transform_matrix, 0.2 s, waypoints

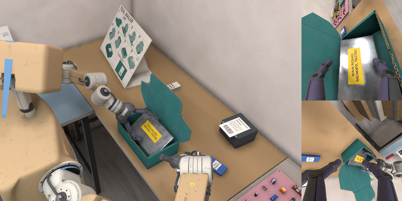R 396 -238 167, 17 62 -77, -67 64 37, 52, tips 0 -35 146, 0 34 147. L 446 2 90, 55 -62 -56, -71 1 -70, 106, tips 0 63 148, 0 -59 150. Base. Camera -22 -673 1019, 42 59 -68, 83 -56 3
right matrix: -0.723 -0.669 0.173 0.396 -0.448 0.645 0.619 -0.238 -0.526 0.370 -0.766 0.167; gripper: 0.052; thumb: 0.000 -0.035 0.146; index: 0.000 0.034 0.147
left matrix: -0.444 -0.709 0.547 0.446 -0.782 0.009 -0.623 0.002 0.437 -0.705 -0.559 0.090; gripper: 0.106; thumb: 0.000 0.063 0.148; index: 0.000 -0.059 0.150
base: 0.000 0.000 0.000

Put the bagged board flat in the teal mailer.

right matrix: -0.723 -0.669 0.173 0.396 -0.449 0.646 0.618 -0.238 -0.525 0.369 -0.767 0.167
left matrix: -0.428 -0.739 0.521 0.441 -0.779 0.010 -0.626 0.001 0.457 -0.674 -0.580 0.121; gripper: 0.094; thumb: 0.000 0.054 0.146; index: 0.000 -0.055 0.147
